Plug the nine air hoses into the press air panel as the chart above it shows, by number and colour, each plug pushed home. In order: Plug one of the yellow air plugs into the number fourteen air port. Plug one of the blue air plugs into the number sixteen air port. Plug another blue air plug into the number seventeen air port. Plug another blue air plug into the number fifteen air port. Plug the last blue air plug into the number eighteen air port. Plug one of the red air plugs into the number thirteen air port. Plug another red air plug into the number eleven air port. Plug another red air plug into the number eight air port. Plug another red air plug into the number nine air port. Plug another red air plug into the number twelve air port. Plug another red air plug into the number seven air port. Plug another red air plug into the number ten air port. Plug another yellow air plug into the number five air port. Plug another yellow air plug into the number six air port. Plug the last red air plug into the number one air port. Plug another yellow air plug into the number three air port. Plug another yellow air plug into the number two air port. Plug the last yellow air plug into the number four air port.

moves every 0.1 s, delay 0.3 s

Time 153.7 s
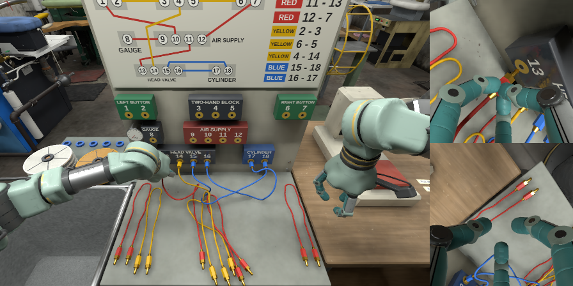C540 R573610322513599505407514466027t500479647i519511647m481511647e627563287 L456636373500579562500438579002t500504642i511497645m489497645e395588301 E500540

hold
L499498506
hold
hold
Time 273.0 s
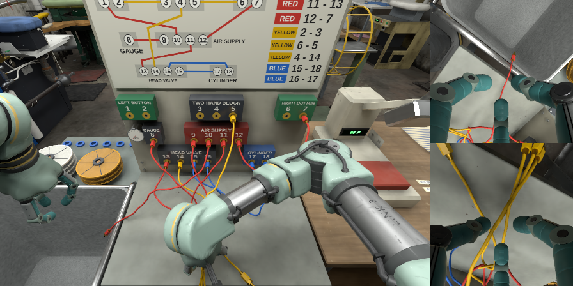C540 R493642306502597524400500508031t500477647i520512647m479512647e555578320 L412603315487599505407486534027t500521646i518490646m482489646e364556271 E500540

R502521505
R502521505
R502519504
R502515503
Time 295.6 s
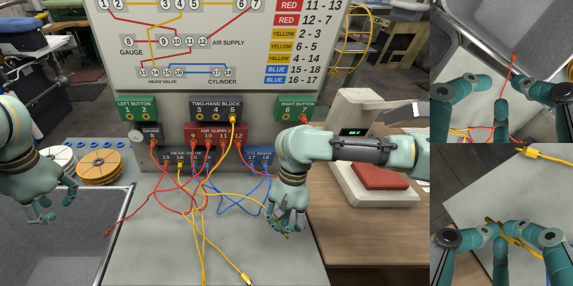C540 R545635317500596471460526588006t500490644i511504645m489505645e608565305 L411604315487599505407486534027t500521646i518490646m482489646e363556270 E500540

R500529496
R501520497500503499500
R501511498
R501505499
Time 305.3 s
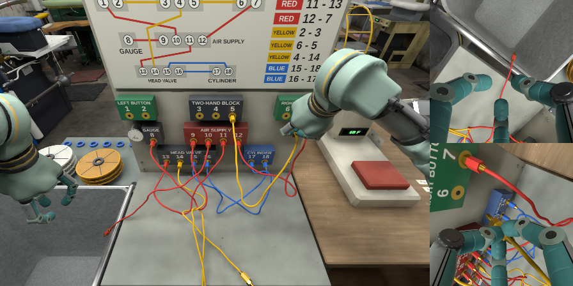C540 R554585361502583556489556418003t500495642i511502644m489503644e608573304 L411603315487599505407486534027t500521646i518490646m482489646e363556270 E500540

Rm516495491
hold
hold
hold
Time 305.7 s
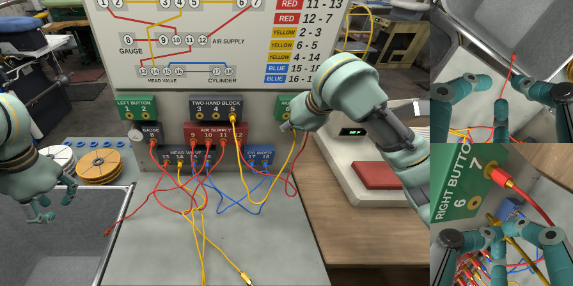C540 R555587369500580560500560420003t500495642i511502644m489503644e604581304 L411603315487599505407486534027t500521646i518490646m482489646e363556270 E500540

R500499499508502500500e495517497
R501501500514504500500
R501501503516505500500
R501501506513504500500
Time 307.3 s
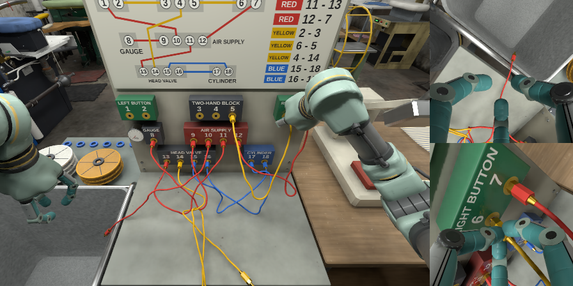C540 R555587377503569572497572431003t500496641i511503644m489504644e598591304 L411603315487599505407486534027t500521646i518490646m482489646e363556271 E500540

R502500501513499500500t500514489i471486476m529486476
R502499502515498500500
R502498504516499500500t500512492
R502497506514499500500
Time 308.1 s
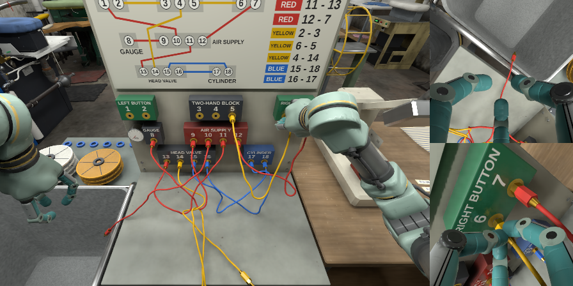C540 R555588378502555583498583445000t500500638i511504644m489505644e600598300 L411603316487599505407486534027t500521646i518490646m482489646e363556272 E500540

R503496510500501500500
Rt500507495m529484475
hold
hold
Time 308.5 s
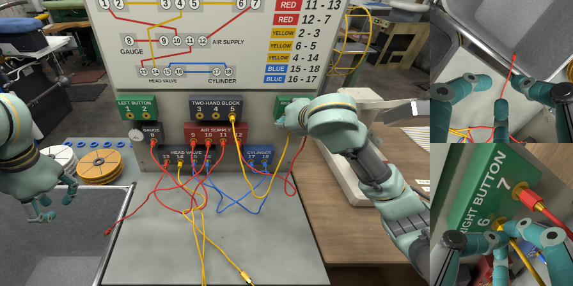C540 R555587380501554584499584446002t500502637i511505645m489506644e599600300 L411603316487599505407486534027t500521646i518490646m482489646e363556272 E500540

R503497507
hold
hold
R502498501t500503499i473485478m527485479 L499512505500498497500
R501498496t500492505i485492490m515491490 L496527511500495494500
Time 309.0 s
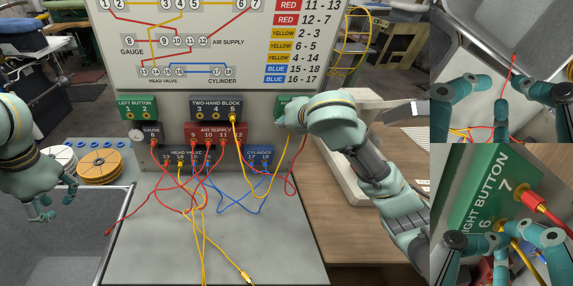C540 R555587381502555584499584445003t500503635i511505645m489506645e599599301 L411603316487599505407486534027t500521646i518490646m482489646e364556272 E500540

R501498495t500480510i501502500m499501500 L493549518500490489500
R500497495501500500500t500476510i507506502m493505502 L490565523500487485500
R500496492t500482507i508508502m492506503 L488575526500485483500
R500496486500500501500i508507502m492506502 L487581527500484482500
R502491474499501502500i504503501m497502501 L486583528500484482500
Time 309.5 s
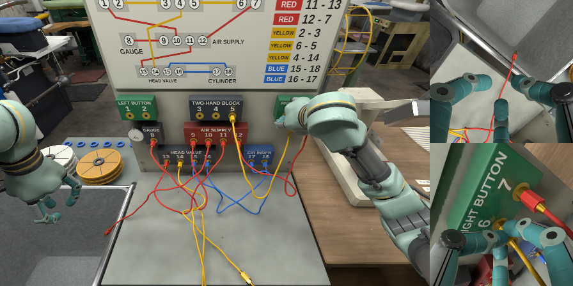C540 R555587380502554584499584446004t500496640i512504645m488505644e599599299 L410609318492600504405491530027t500521646i518490646m482489646e363560270 E500540

R503488463497503504500t500499500i501500500 L486583529499484482500
R507488451492507508500i499499500m501499500 L487579528498485483500
R509489444487512512500e527461502 L488575526498486484500
R513494439481518516500i499499500e546430499 L490565523498487486500
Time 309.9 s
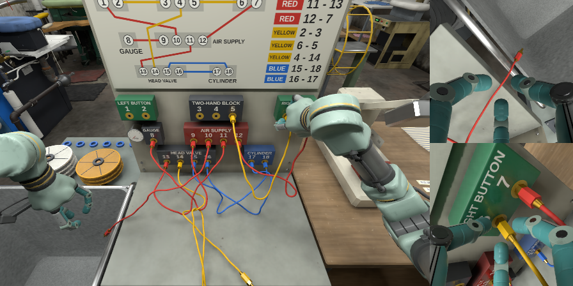C540 R555586376502554584498584446029t500478647i520512647m480512647e600599298 L408633326510599503401509514027t500521646i518489646m482489646e363571266 E500540

R518502434476524520500e555410491 L492554519498489488500
R523510430471530522500e552408484 L494542514499491491500
R528521428467538523500e544422478 L497526509499494494500
R530532429464545523500e532444477 L499513504500497497500
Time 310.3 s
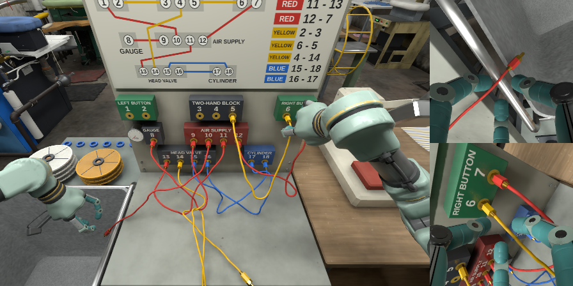C540 R557583361503562578484577439028t500478647i519511647m481511647e607590298 L404657335527596502404527499027t500521646i518489646m482489646e367582268 E500540

R531544436462551520500
R530553445463553516500
R526553458467548511500
R521548470473539506500
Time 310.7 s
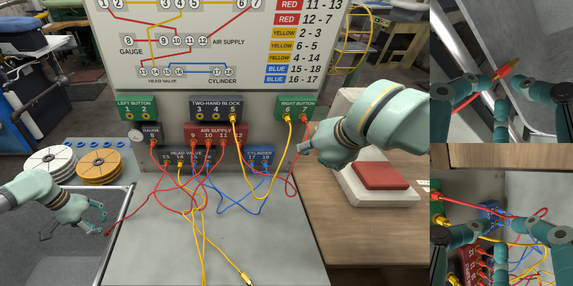C540 R562588343508581558452554431028t500478647i519511647m481511647e622565293 L402668338534594503406534491027t500521646i518489646m482489646e370589271 E500540

R513532482482526503500
R507518490
hold
hold
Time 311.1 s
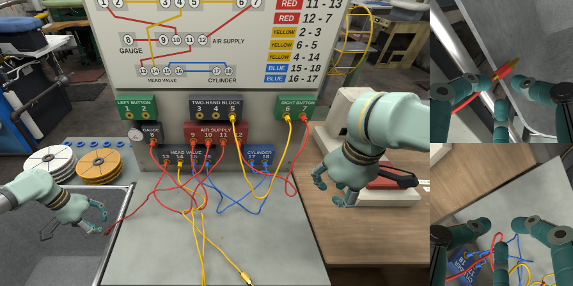C540 R571603326513597518414520454028t500478647i519511647m481511647e627560287 L402668339535594503407535491027t500521646i518489646m482489646e370589271 E500540

hold
hold
hold
hold
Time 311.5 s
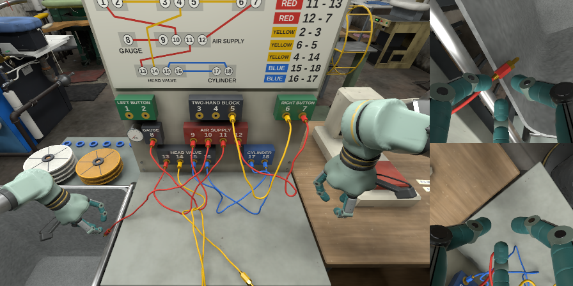C540 R573610322513599504407514467028t500478647i519511647m481511647e627561287 L402668339535594503407535491027t500521646i518489646m482489646e370589271 E500540

hold
R500499500
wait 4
L498509498500500503500t500498499i498501499m502502499
L496518498500500506500t500495498i493504497m507504497
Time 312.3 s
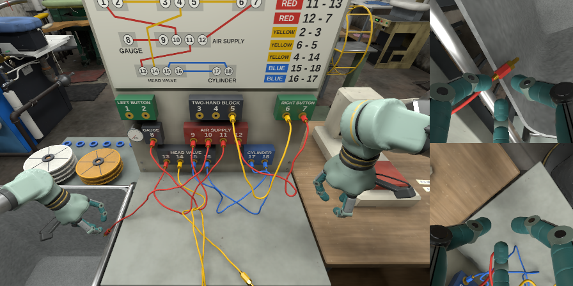C540 R573610322513599504407514467028t500478647i519511647m481511647e627561287 L402668339535594503407535491027t500521646i518489646m482489646e370589271 E500540

L498524498500500507500t500499499i498501499m502501499
L503522499t500496499i495503498m505503498
L508517500t500502502i503498502m497498502
L511513500
L511508500500500501500i504498502
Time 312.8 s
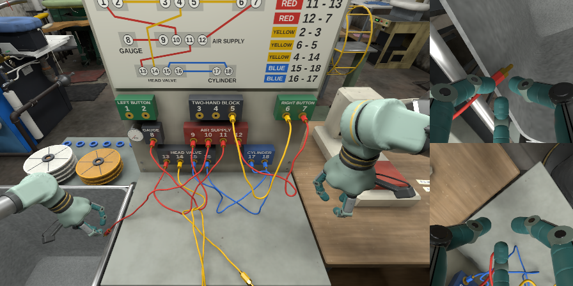C540 R573610322513599504407514467028t500478647i519511647m481511647e627561287 L401673339530595503405530491019t500518645i514492645m485492645e371590272 E500540

L509506499
L506503499t500501500
L504502499
hold
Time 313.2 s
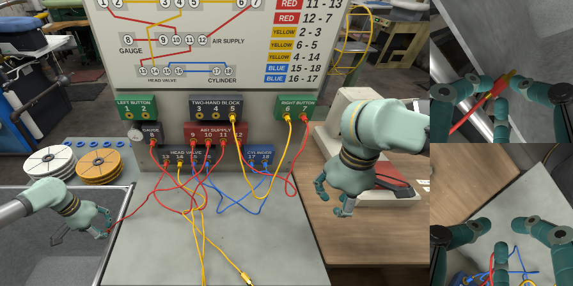C540 R573610322513599504407514467028t500478647i519511647m481511647e627561287 L404678339529596503405529491023t500520647i517490646m483490646e373593273 E500540

hold
hold
Lt500495500i496502500m504502500
hold
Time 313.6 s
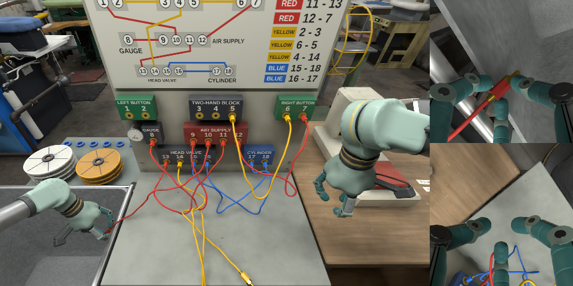C540 R573610322513599504407514467028t500478647i519511647m481511647e627561287 L405679339528596503405528491024t500521647i517490646m483490646e374594273 E500540

Lt500494500i496502500m504503500
Lt500494500i496502500m504503500
Lt500494500i499500500m502501500
Lt500499499i498501499m502501499
Lt500495497i490505495m509505495
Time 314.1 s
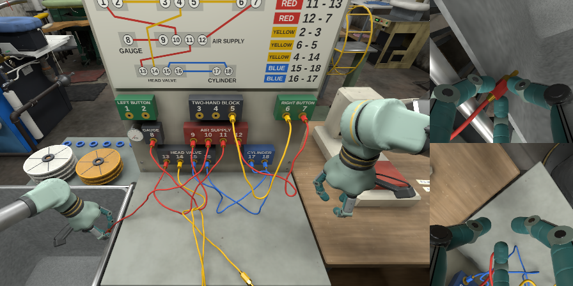C540 R573610322513599504407514467028t500478647i519511647m481511647e627561287 L405679339528596503405528491017t500516647i515492647m486491647e374594273 E500540

Lt500490494i483510490m516509490
Lt500487492i480511487m520510487
Lt500490494m520508488
Lt500492496i480509488m519507489
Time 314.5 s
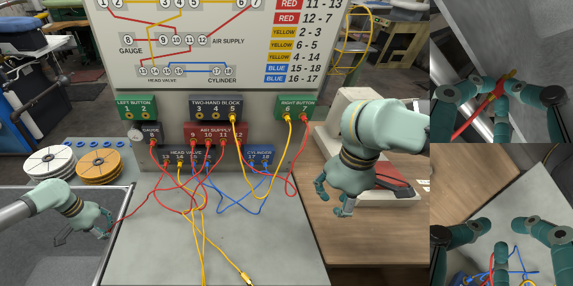C540 R573610322513599504407514467028t500478647i519511647m481511647e627561287 L405679339528596503405528491012t500511646i513492647m487493647e374594273 E500540

Li479509487m519506489
L499496499t500494497
L497493499m520505489
L494488498
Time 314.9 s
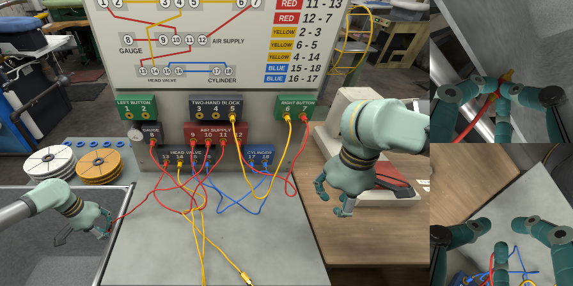C540 R573610322513599504407514467028t500478647i519511647m481511647e627561287 L405679339528596503404528491006t500507643i513494646m489496645e374594273 E500540

L491484498i479508487
L491484498
L494488498i479507487m521504488
hold
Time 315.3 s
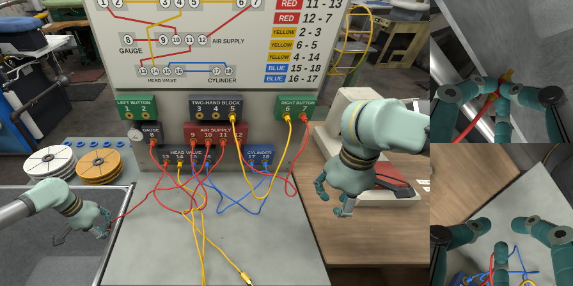C540 R573610322513599504407514467028t500478647i519511647m481511647e627561287 L405678339528596503405528491006t500507643i513494646m489496645e374594273 E500540

hold
Lt500495498
Lt500496498m522504488
Li478507487
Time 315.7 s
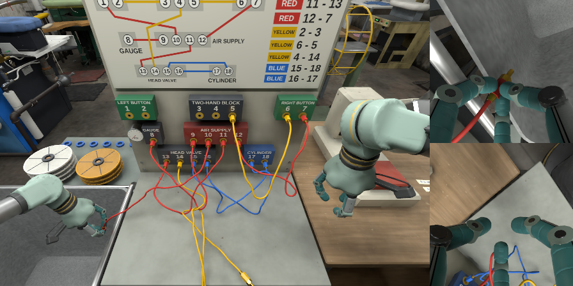C540 R573610322513599504407514467028t500478647i519511647m481511647e627561287 L402674339528596503405528491006t500506643i513494646m489495645e372591272 E500540

hold
Lt500497499
Lm522504488
hold
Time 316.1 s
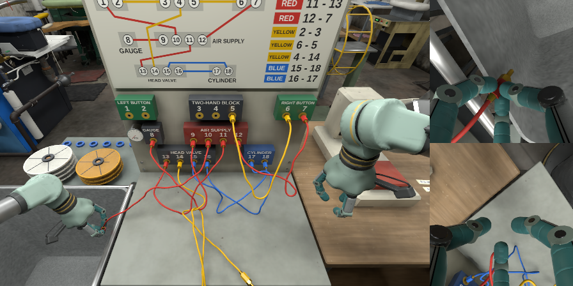C540 R573610322513599504407514467028t500478647i519511647m481511647e627561287 L402674338528596503405528491006t500506643i513493646m489495646e372591272 E500540

L500493499t500496498i476508485m524504486
L500483499
L501468499502502500500t500497498
L503453498504504501500
L508437498508510502500t500497499m524504486
L512424497514517505500t500498499
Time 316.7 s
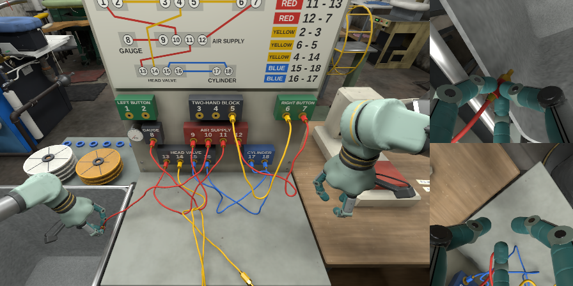C540 R573610322513599504407514467028t500478647i519511647m481511647e627561287 L402672338528596503404528491006t500506644i513493646m489494646e372591272 E500540

L518413498520524507500i475507484e481461484
L522408498525530510500m524503486
L526406501527535513500
L529406504529538517500t500499500
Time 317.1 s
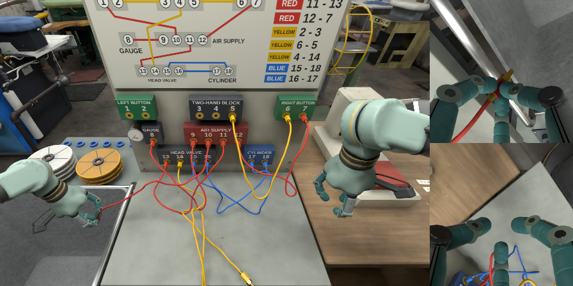C540 R573610322513599504407514467028t500478647i519511647m481511647e627561287 L404653338526596509403526504006t500507644i513493646m489494646e367583269 E500540

L532408509531541520500
L533411514532542524500
L536417520532543528500
L539424526533543533500i474507484
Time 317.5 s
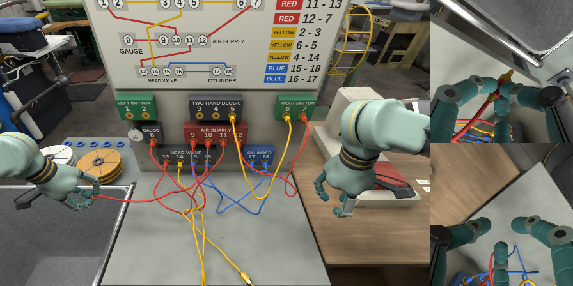C540 R573610322513599504407514467028t500478647i519511647m481511647e627561287 L412625340519594528410505543006t500507644i513493646m489494646e362572264 E500540

L541434533532543537500
L542445539532541541500
L538458544528535538500
L532473545523527533500
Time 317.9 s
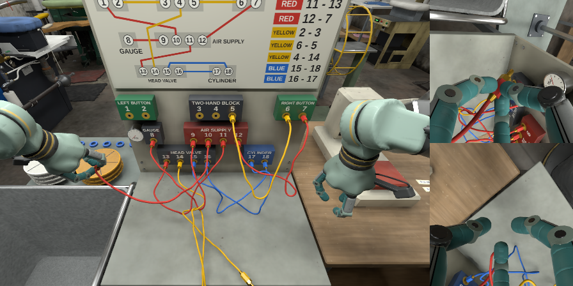C540 R573610322513599504407514467028t500478647i519511647m481511647e627561287 L422600347511584552443462573006t500507644i513493646m489494646e364567270 E500540

L522486541516518523500
L513495534510511514500
L505500524
hold
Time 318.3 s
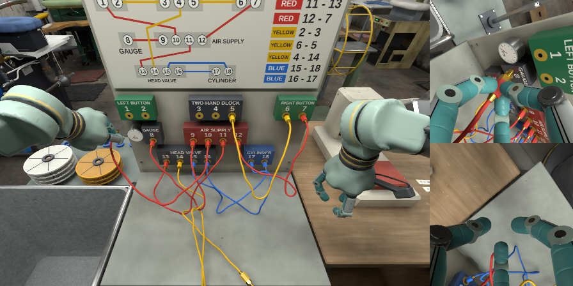C540 R573610322513599504407514467028t500478647i519511647m481511647e627561287 L433587361504569572492428569006t500507644i513493646m489494646e372568284 E500540

hold
hold
hold
hold
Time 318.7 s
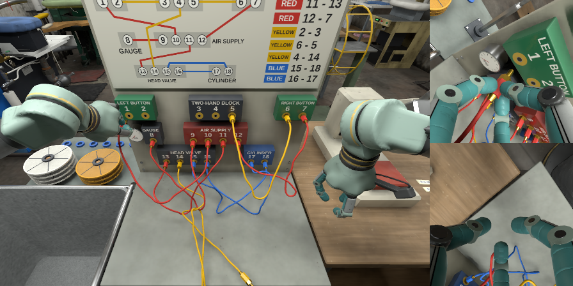C540 R573610322513599504407514467028t500478647i519511647m481511647e627561287 L435587369503565576503424565006t500507644i513493646m489494646e376571289 E500540

L501499505500499500500
L501499512500498500500
L501499516
L500498516
L500498514
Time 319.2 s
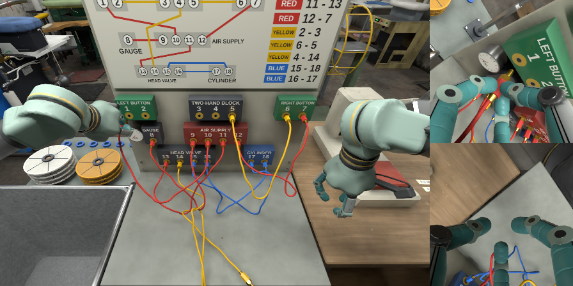C540 R573610322513599504407514467028t500478647i519511647m481511647e627561287 L435587370503565576503424565006t500507644i513493646m489494646e377571289 E500540

L499498512
L499498510
L499498508500500500500
L500498507
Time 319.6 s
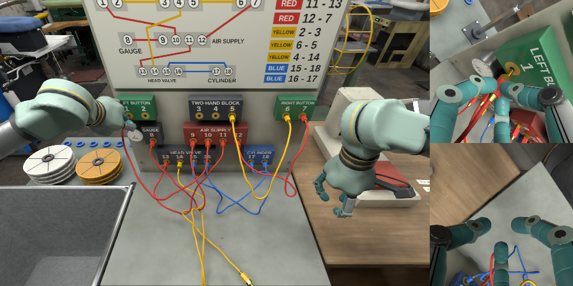C540 R573610322513599504407514467028t500478647i519511647m481511647e627561287 L435587375502565576502424565006t500507644i513493646m489494646e379571292 E500540

Lm524504486
hold
hold
hold
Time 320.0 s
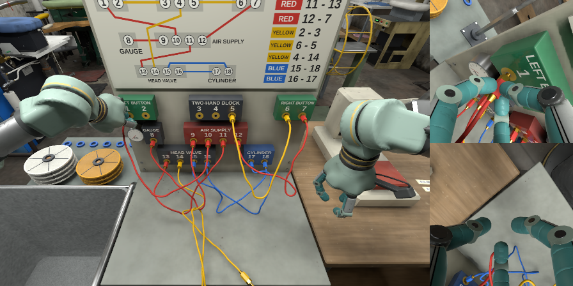C540 R573610322513599504407514467028t500478647i519511647m481511647e627561287 L435587378502565576502424565006t500506644i512493646m489494646e380571294 E500540

L499499501503500500500t501498500i468512476m529507481
R500499499 L498499501506499500500t501490494i461517464m536513470
L498499501510499500500t501489493i460518462m537514468
L498499502512499500500t501490494i462516466m538513468
L498498504512499500500t501491495i463516468m536512471
L498497506511499500500t501491495i462516467
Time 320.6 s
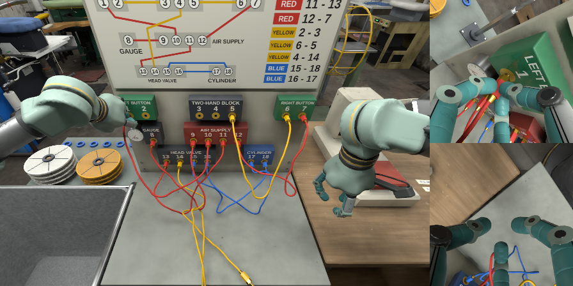C540 R573610323513599504407514467028t500478647i519511647m481511647e627561287 L435587378502564577502423564005t500505643i512493646m489494645e380572294 E500540

L498497509t501492495m537512470
L498496512
L498496513502499500500t501492496i462516467m537512470
L498496514500499500500t500482486i467520472m532518472
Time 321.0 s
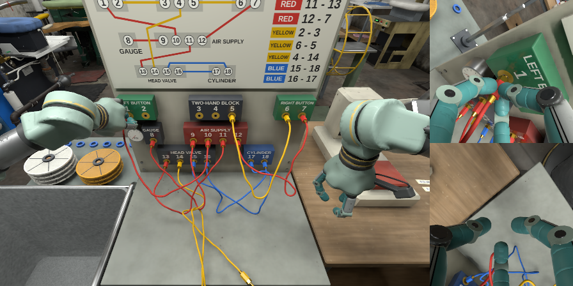C540 R573610322513599504407514467028t500478647i519511647m481511647e627561288 L435587379501555583502417555005t500504643i512493646m489494645e379576292 E500540

hold
L497496510m532519473
Lt500489492i470513475
hold
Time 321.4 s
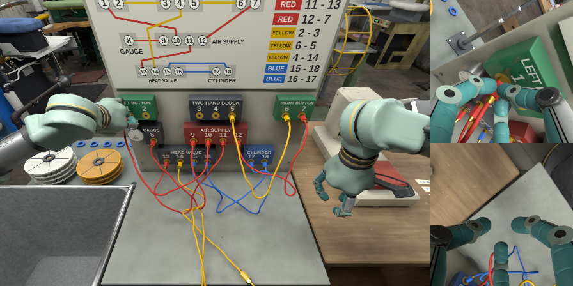C540 R573610323513599505407514467028t500478647i519511647m481511647e627562288 L435587381501553585501415553004t500503642i512492646m489493645e380576293 E500540

Lt500512509i500496503m500497503
Lt500510508i499497503m501497503
L499499500t500508507i498497502m503498502
Lt500503504i494500500m505499500
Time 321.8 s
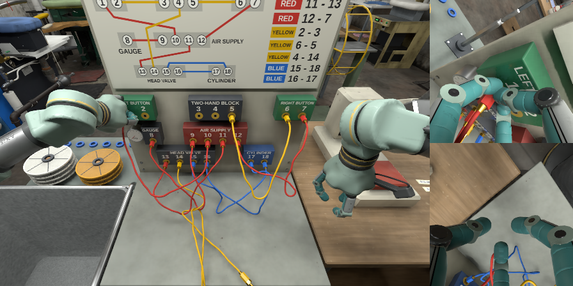C540 R573610322513599504407514467028t500478647i519511647m481511647e627561287 L435586382501553585501415553000t500498638i510498644m491498644e380576292 E500540

Lt500500502m506499500
Li494503500m507500500
Lt500499499i493504496m507501497
L499499500t500488492i479512485m521509486
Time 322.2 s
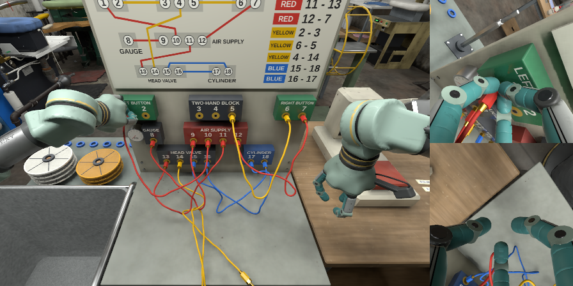C540 R573610322513599504407514467028t500478647i519511647m481511647e627561287 L435586382501553585501415553002t500504645i510495647m489498647e380576293 E500540

Lt500478484i468518471m532515473
Lt500475481i464520465m536517467
Lt500477483i465520466
L501499499m535517469
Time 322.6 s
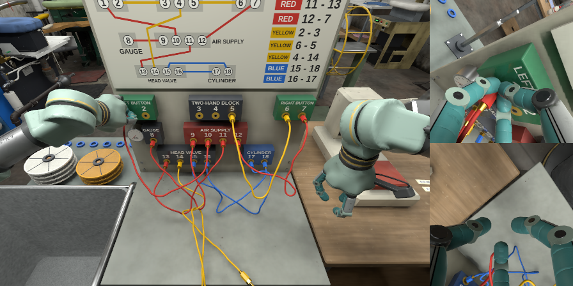C540 R573610323513599504407514467028t500478647i519511647m481511647e627562288 L435586382501553585501415553000t500503645i509496648m490498647e380576293 E500540

Lt500480485i467519468m534516470
L501500497t500493493i479513482m521510483
L501500496t500512501i501500496m500497497
Lt500520503i514492500m488490501
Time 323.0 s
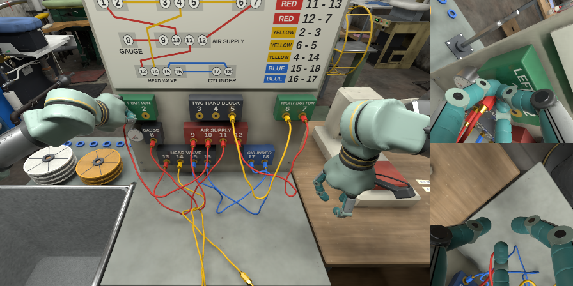C540 R573610322513599504407514467028t500478647i519511647m481511647e627561287 L434585382500553585501415553000t500500643i507495647m492498646e380575292 E500540

L500498495t500521504m488489502
L500497492m489490503
L500494488t500513504m495496501
L502491478500499499500t500511503
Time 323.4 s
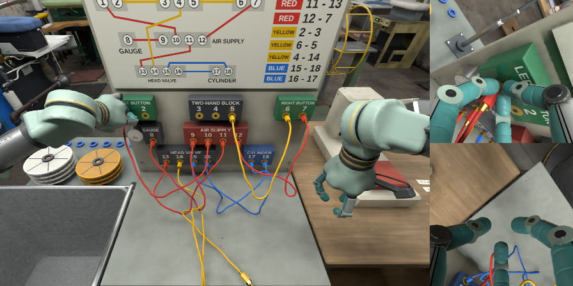C540 R573610322513599504407514467028t500478647i519511647m481511647e627561287 L435586381501553585501415553012t500512643i513492645m486494645e380576292 E500540

L506489466497497496500t500508503
L514490450493493491500t500501501m501501500
L524493438488488485500t500496500i499501500
L535501431483483479500
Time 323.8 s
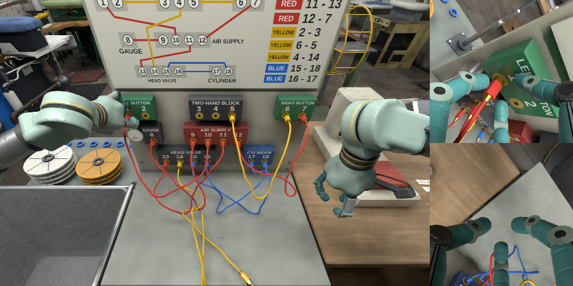C540 R573610322513599504407514467028t500478647i519511647m481511647e627561287 L435585377500553585501415553034t500526647i521488647m479487647e379575291 E500540

L543509428479479475500
L548519430476475474500
L549526432475472474500
L549535434474469476500
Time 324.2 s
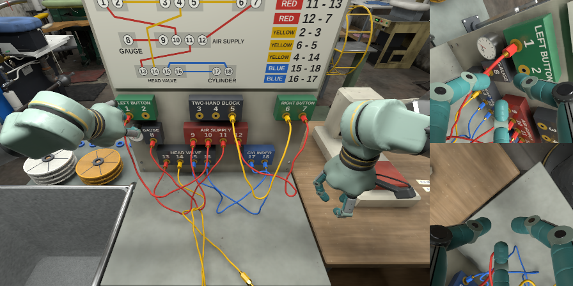C540 R573610322513599504407514467028t500478647i519511647m481511647e627561287 L442584359500563578480424562031t500524647i520488647m480488647e379570292 E500540

L549542435474467477500
L549549439474466480500
L548555444475465482500
L547560450475466485500
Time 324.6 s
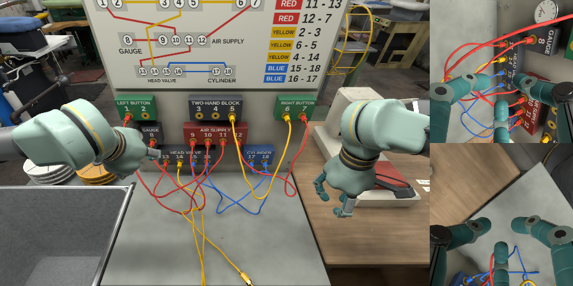C540 R573610322513599504407514467028t500478647i519511647m481511647e627561287 L457593339501580560444451567031t500523647i520488647m480488647e386559301 E500540

L545565455476466487500e548532525
L543569460477467489500e545548518
L542572464479467491500e543558512
L540573468480468493500e538563505
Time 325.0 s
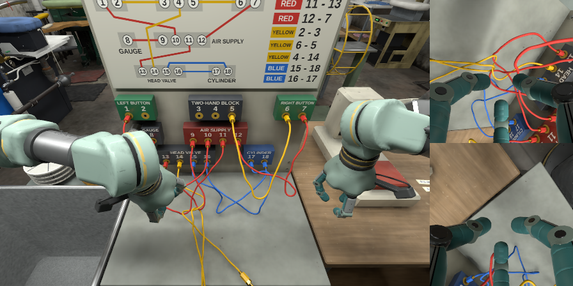C540 R573610322513599504407514467028t500478647i519511647m481511647e627561287 L472610321500593537416480550031t500523647i520488647m480488647e401556312 E500540

L537572471481470495500e534565498
L531564477484475497500e527560493
L524552482488480498500
L515533488492487499500
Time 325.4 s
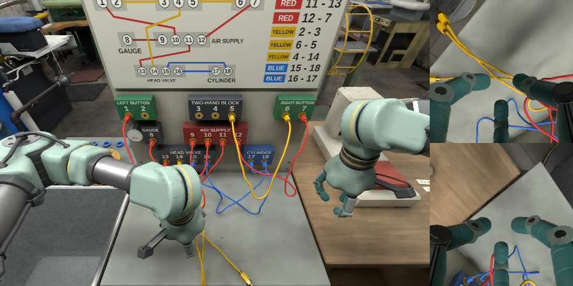C540 R573610322513599504407514467028t500478647i519511647m481511647e627561287 L485632310499599515402496521031t500523647i520488647m480488647e415570317 E500540

L507517493496493499500
hold
hold
hold
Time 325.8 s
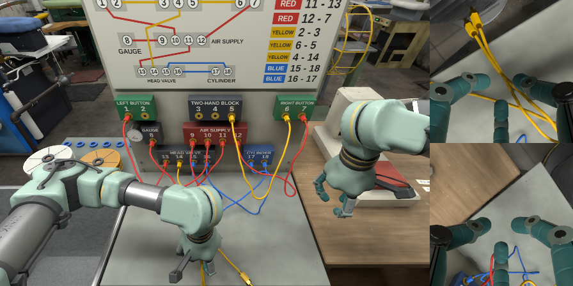C540 R573610322513599504407514467028t500478647i519511647m481511647e626561287 L492648305499600501400499500031t500523647i520488647m480488647e423586315 E500540

hold
hold
hold
L498499499
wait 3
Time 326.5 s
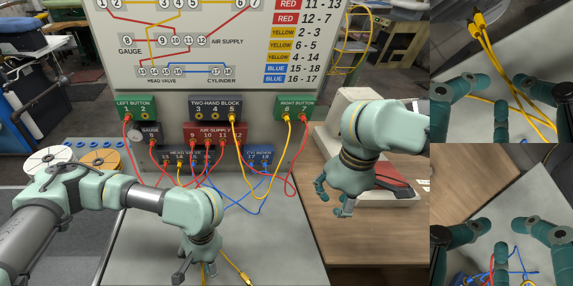C540 R573610322513599504407514467028t500478647i519511647m481511647e627561287 L493649304500600500400500499031t500523647i520488647m480488647e423588314 E500540

L499500499
L498508499
L498517499
L498523499
L498524499
